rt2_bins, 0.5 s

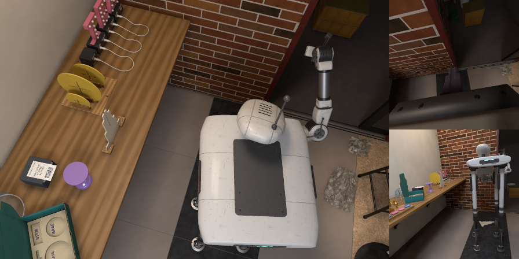R 694 -353 1070, 66 -14 -74, -19 -98 2, 0. Base. Camera -368 279 2317, 43 -3 -90, 3 -100 5

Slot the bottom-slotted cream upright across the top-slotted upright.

0 128 128 97 128 128 128 255 128 128 128
